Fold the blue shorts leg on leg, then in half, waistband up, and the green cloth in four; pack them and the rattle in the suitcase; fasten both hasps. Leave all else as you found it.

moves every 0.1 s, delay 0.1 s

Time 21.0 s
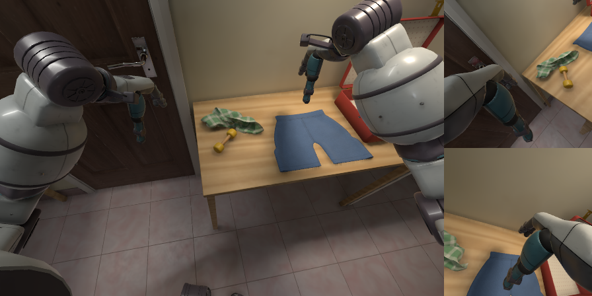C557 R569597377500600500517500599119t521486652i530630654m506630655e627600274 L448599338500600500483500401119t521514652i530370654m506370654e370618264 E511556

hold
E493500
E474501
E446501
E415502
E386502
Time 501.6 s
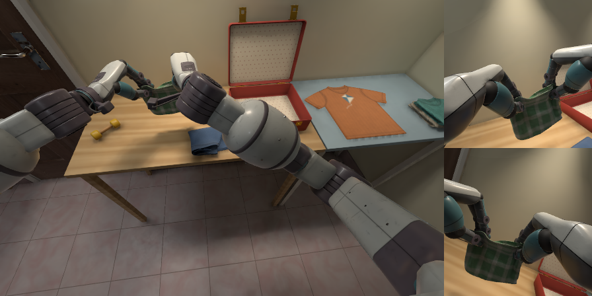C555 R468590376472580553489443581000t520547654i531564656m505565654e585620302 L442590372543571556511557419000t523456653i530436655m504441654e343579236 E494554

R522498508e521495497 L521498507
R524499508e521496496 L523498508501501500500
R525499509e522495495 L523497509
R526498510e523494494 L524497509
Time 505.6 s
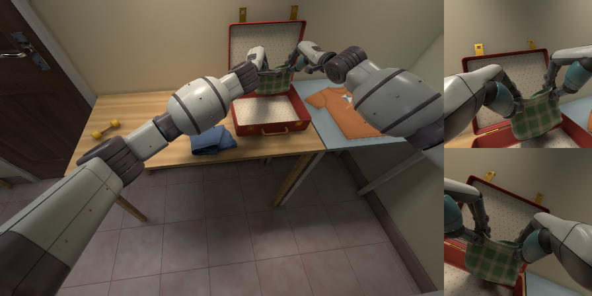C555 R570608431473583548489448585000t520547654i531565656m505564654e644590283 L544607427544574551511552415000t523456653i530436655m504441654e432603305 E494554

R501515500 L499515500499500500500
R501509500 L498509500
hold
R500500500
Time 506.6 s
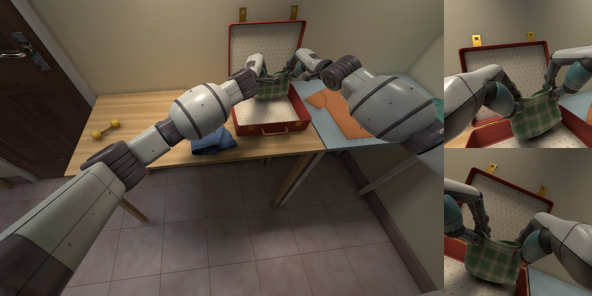C555 R570614431473584547489448585000t520547654i531565656m505564654e643592283 L544613427544574551511552415000t523456653i530436655m504441654e433605303 E494554

R500513496498500500500 L495514496498500500500
R500511495498500500500 L496512496498500500500
R501510494498500500500 L496511494498500500500e494502497
R501510492498500499500 L497510492497500500500e494502497
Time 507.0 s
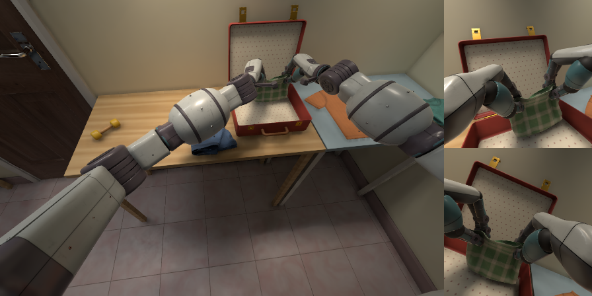C555 R569620428473585544489451587000t520547654i531565656m505564654e643593281 L543619424544576548511549413000t523456653i530436655m504441654e432607302 E494554

R502510491497500499500 L497510491497500500500e495504496
R502509490497500500500 L497511490497500500500e494505496
R502508490497500500500 L498510490497500499500e494505496
R502509490 L498510489e495505495
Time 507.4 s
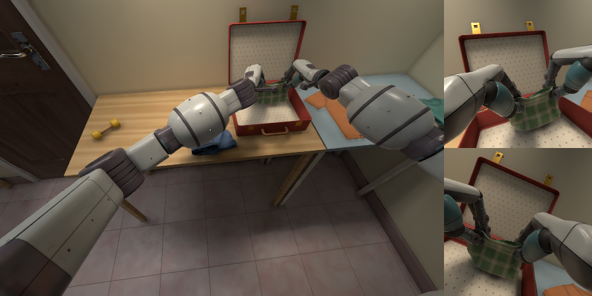C555 R570623423473587541489455588000t520547654i531565656m505564654e645593279 L543623420545577545511545412000t523456653i530436655m504441654e430609300 E494554

R503509490497500499500 L498510489497500500500
R503510490497500499500 L498510490497500500500
R502509491497500500500 L498510491497500500500
R502509491497500500500 L498510491497500500500
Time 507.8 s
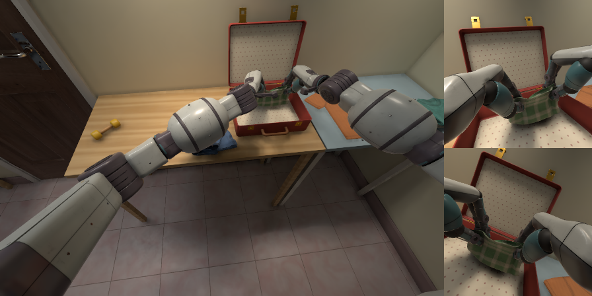C555 R570627420474589538488458590000t520547654i531565656m505564654e646593277 L544626416545578543511542410000t523456653i530436655m504441654e430611298 E494554

R503509491497500499500 L498510491496500500500
R503510490496500499500 L498510490496500500500
R503509491496500499500 L498509491497500500500
R503509491497500499500 L498510491497500500500
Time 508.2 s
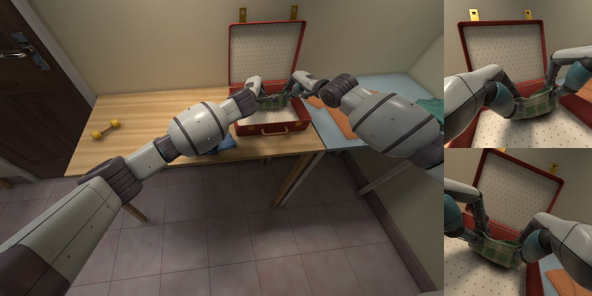C555 R571631416475591534488462592000t520547654i531565656m505564654e648592275 L544630412546580539511538408000t523456653i530436655m504441654e429613297 E494554

R503509491497500500500 L498510491497500500500
R503509490497500500500 L498509490497500500500
R502508491497500499500 L498508491496499500500e495501499
R502507492496500499500 L498508492496499500500
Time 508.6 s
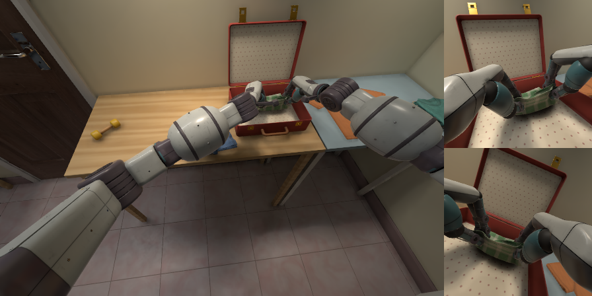C555 R571635412475592531488466593000t520547654i531565656m505564654e649592273 L545634408546581535512534407000t523456653i530436655m504441654e429614295 E494554

R503507493496500500500 L497507493497500500500
R503506493497500500500e504493499 L498507493497500500500
R503507492497500499500 L498507492496500500500
R503506493497500499500 L498506492496500500500
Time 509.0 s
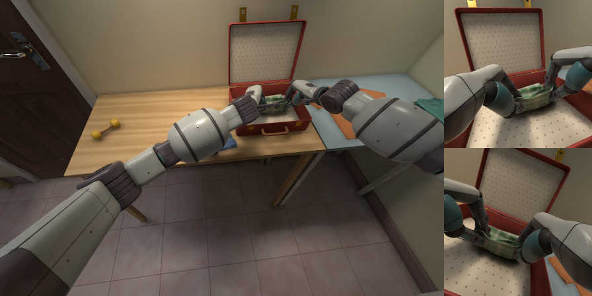C555 R572638408475593526488471595000t520547654i531565656m505564654e651590272 L545637404546583531512529405000t523456653i530436655m504441654e428615294 E494554

R502508492496500499500 L497507493497500500500
R502507493496500499500 L497507493497500500500
R502506493497500499500 L497507493496500500500
R502506493497500500500 L498507493496500500500
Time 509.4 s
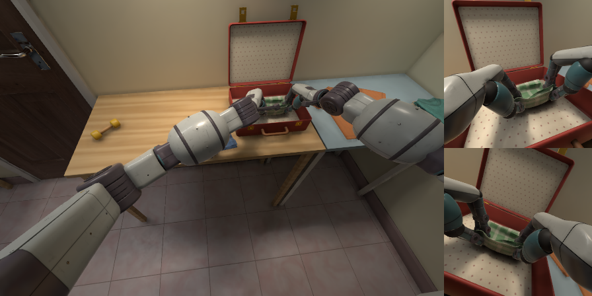C555 R572640405476595522488475596000t520547654i531565656m505564654e651590272 L546639401547584528512525404000t523456653i530436655m504441654e428616293 E494554

R503507492496500500500 L498507492497500500500
R503507493496500499500 L498507493497500500500
R502504496 L497505496
hold
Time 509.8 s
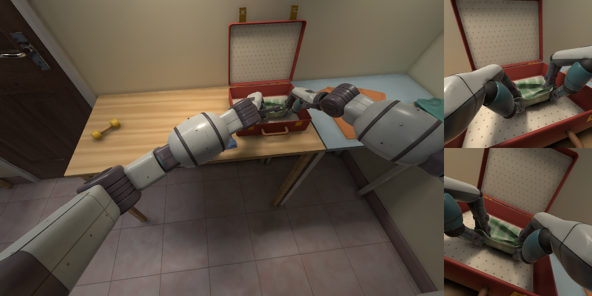C555 R572643402477596518487479597000t520547654i531565656m505564654e652589271 L546641399547585525512522403000t523456653i530436655m504441654e428617293 E494554

L497503499499500500500
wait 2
R502501500t506538483i497474488 Lm503509495
Rt504525490i498486494m501498497 Lt501477491i499513494m502500498
Rt502497498i499510500m501514500 Lt499502498i500490499m500481501
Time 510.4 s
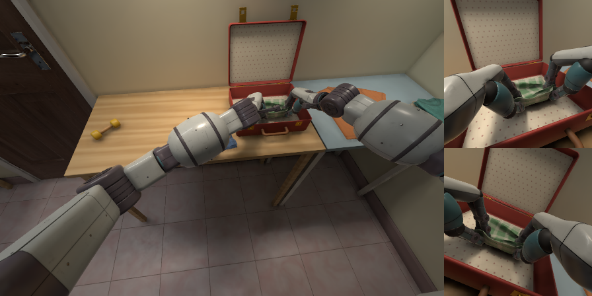C555 R572643402477596518487479597000t520548654i531565656m505565654e652589271 L546641398547585525512521403000t523456653i529436655m506440654e428617293 E494554

Rt501476500i499525500m501521501 Lt498521500i500476500m499470501
Rt501472500i498525499m500525500 Lt498525501i501472499m500474500
Ri499520498m500517500 Lt499520501m501482500
Rt500492499i500508499 Li500492500
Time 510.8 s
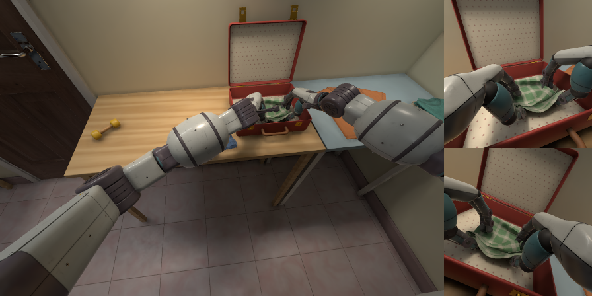C555 R573643402477596518487479597047t521523653i529591655m506591654e652589271 L545641398547585524512521403045t522475653i530408654m506410654e427617293 E494554

Rt500499500 Lm500497500
Lt499504500
Ri500499500 Lt499504500
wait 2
Rt500501500 Lt499504501
hold
Lt498504501
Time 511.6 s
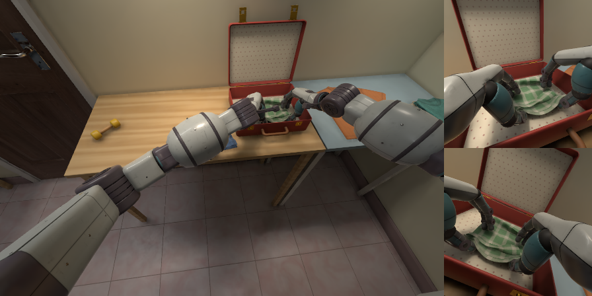C555 R573643402477596517487479597050t522523653i530593654m506594654e652589271 L545641398547585524512521403050t522477653i530407655m506407654e427617293 E494554

hold
hold
hold
Lt498504500
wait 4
R500497499499500500500 L500499499499500500500
R501494497498500500500 L501496497498500500500
R501491497498500500500 L501492497498500500500t498503500e497494504
R500490497498500500500 L500489497t501498500
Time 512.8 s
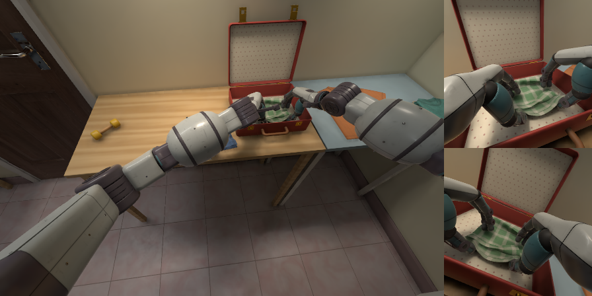C555 R573641401477596516487481597050t522523653i530593654m506594654e653587271 L546640397547585522512519403053t520480653i530407655m506407654e427616293 E494554

R500488497 L500487497499500500500t501497500
R500487497 L501487497
R500485498 L501485498t501498500
R501484498 L500484498
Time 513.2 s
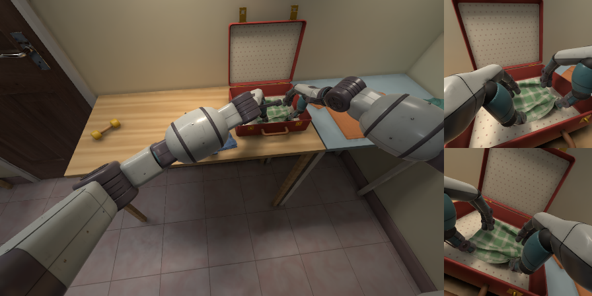C555 R573636400477596515487482598050t522523653i530593654m506594654e654585271 L546635396547585522512518402051t521478653i530407655m506407654e426614295 E494554

R501483498 L500483498e497493505
R500483497 L500483498501500500500e497493505
R500483497501500500500 L500483498e498495504
R500483498502500500500 L500483498502500500500e498496503
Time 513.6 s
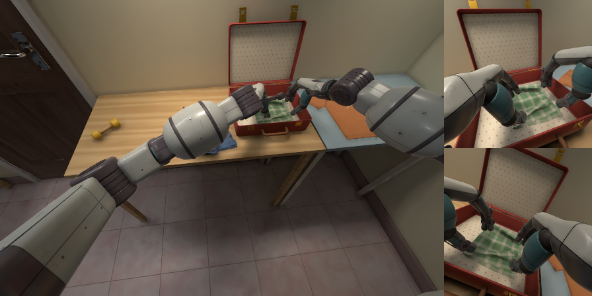C555 R573628399477596515488482598050t522523653i530593654m506594654e656582271 L546627395548585522512519403050t521477653i530407655m506407654e425611297 E494554

R500484498502500500500 L501483498502500500500
R501484498502500500500 L501484498502500500500
R500485498502500500500 L501485498502500500500
R500486499502500501500 L500486498
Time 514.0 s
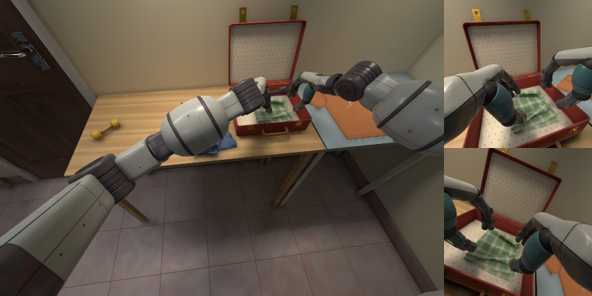C555 R574621398477596518488479597050t522523653i530593654m506594654e658579269 L546620394548584525512522403050t521477653i530407655m506407654e425610298 E494554

R500488499 L500488499501500501500
R500489499501500500500 L500489499502500501500
R500490499 L500490499e498495503
R500492499501500500500 L500492500e497495503
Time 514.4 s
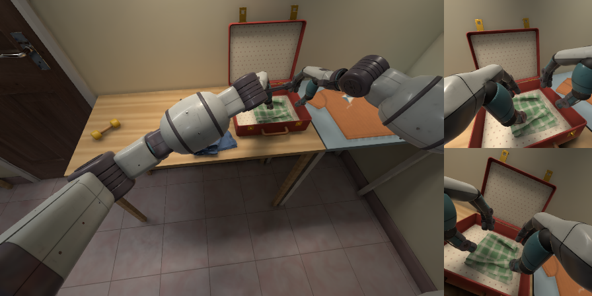C555 R573616397477595520488477597050t522523653i530593654m506594654e659578269 L546615394547584527512524404050t521477653i530407655m506407654e424608299 E494554

R500495500 L500495500
hold
hold
hold
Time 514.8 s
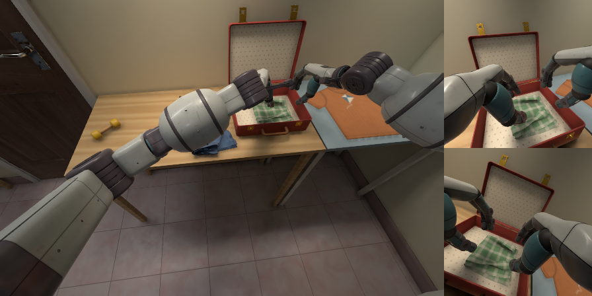C555 R573614397477595521488476596050t522523653i530593654m506594654e659577269 L546613394547584527512524404050t521477653i530407655m506407654e424608299 E494554

R499500503t500504500i500497500m500497500 L492497497499501502500t500503500i500497500m500497500
R497501505499500499500t500507500i500493500m500494500 L483494494497501504500t500507500i500493500m500493500
R495502507498500498500t500510500i500491500m500491500 L478493494495501505500t500510500i500491500m500491500
R495502508498500497500t500511500i500490500m500490500 L479494494494501505500t500507500m500493500e485487504
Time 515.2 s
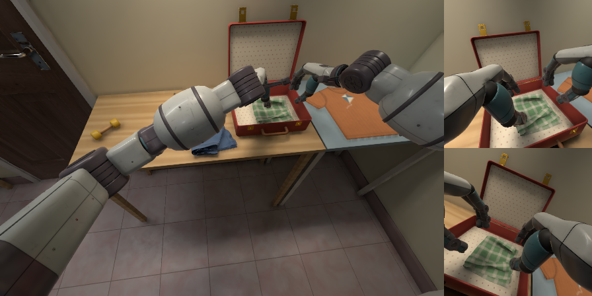C555 R572615399478596519488478597037t522529653i530587655m506588654e657579271 L540611391543587523510521403063t521483653i530400655m506400654e420605300 E494554

R495503509498500497500t500511500i500489500m500489500 L479494494495500505500e485486504
R495504509497501497500t500511500i500489500m500489500 L480495494495500505500
R494505509497501497500t500502499i500497499m500499500 L480496494495501505500
R494504509497500496500t501513496i500491497m500496498 L479496495495501505500
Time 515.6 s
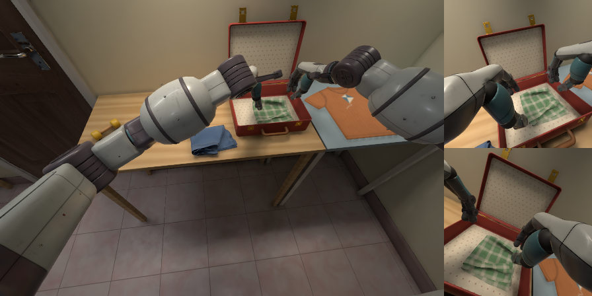C555 R570617403482597516487482598014t522541653i530575654m506576654e652581277 L531610388537591517509514401069t521487653i530397655m506397654e414601301 E494554

R494506509497500496500t500501500i500498500m500498500 L479498495495501506500
R493506509497501496500t499500501 L479500495494501506500
R493508509497501496500t499497502m500497501e489503516 L478500495494501505500e486489502
R493508509497501496500t501509497i500494498m500497499 L478500496495501505500e486488501
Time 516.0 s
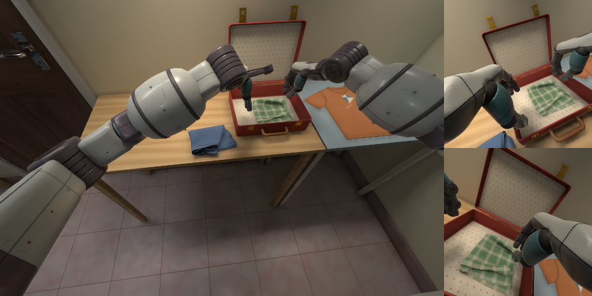C555 R567619407488599511487487598010t521543653i530573654m506574654e647583284 L521609385530595509506507400069t521487653i530397655m506397654e408597301 E494554

R493511508496500496500t500501500i500499500m500499500 L478500496495501506500e487490500
R492512507497500496500i500501501 L479500495495501505500e488491500
R493515506497500495500m500500501 L478502495495501505500
R493514506497500495500 L478501496495501506500
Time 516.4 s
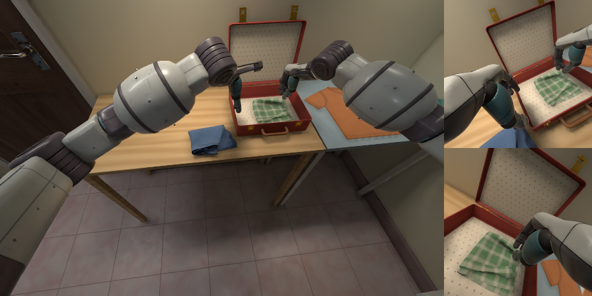C555 R565625409494600506487493599007t522545653i530572655m506573654e642585289 L511610383523597502505501400069t521487653i530397655m506397654e402593300 E494554

R494514505497501496500t500499500 L478501496495501506500
R496515503497501496500 L479503497495500505500
R498513502 L479503497495500505500
R499513502 L480502496495501505500
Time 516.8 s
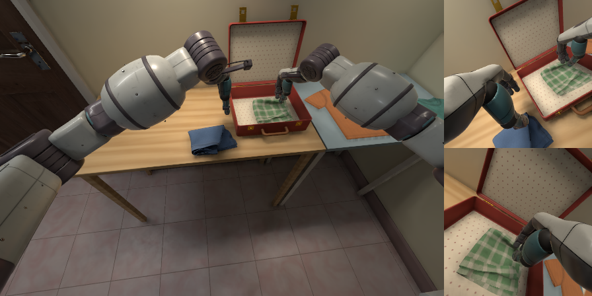C555 R563631411499600502487498599008t521544653i530572655m506572655e638588293 L502611381515599494504494400069t521487653i530397655m506397654e398590299 E494554

R501513501500500499500 L480503496495501505500e490490499
R500513500 L481505497495501505500
R500512500 L481507497496501505500
R500513499 L481511497496500504500
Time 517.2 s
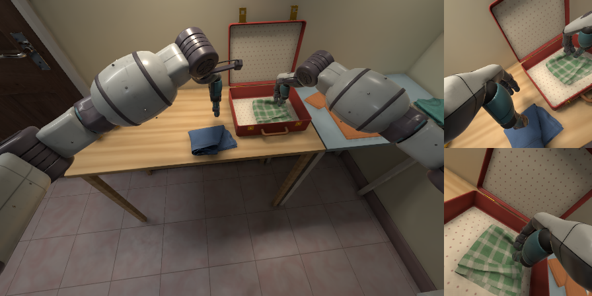C555 R563637411500600502487498599008t521544653i530572655m506572655e636590292 L493613379508599488503487401069t521487653i530397655m506397654e394587298 E494554

R500510500 L482513497496500504500
R499509500 L482514497496501504500
R500508500 L483515497496501504500
R500507500 L484515498496500503500
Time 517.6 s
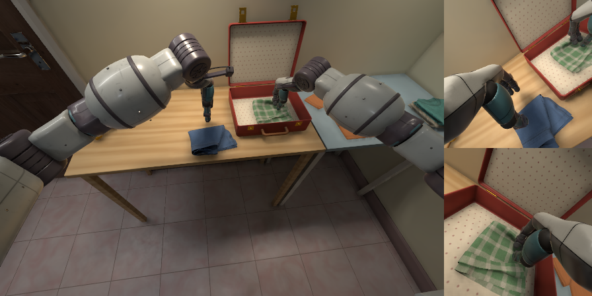C555 R563641411500600502487498599008t521544653i530572655m506572655e636591292 L485619377502598482503482402069t521487653i530397655m506397654e391588296 E494554

L490510499497500502500
hold
R500500500
hold
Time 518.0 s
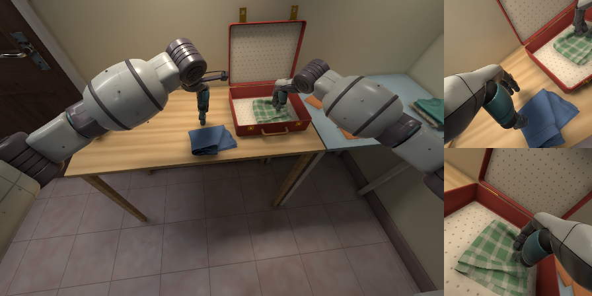C555 R563642411500600502487498599008t521544653i530572655m506572655e636592292 L483622377501598479504479402069t521487653i530397655m506397654e390588295 E494554

hold
hold
R502501500t500496500i500503500m500504500
R503501501t500493500i500507500m500507500
R504501501t500490500i500510500m500510500
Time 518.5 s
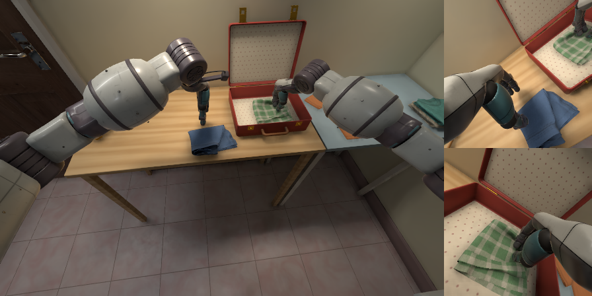C555 R564642411500600502487498599014t521541653i530575655m506576655e636592292 L483622377501598479504479402069t521487653i530397655m506397654e390588295 E494554

R504500501t500489500i500511500m500511500
R504501501t500489500i500511500m500511500
R504501501t500489500i500511500m500511500
R503501500t500489500i500511500m500511500
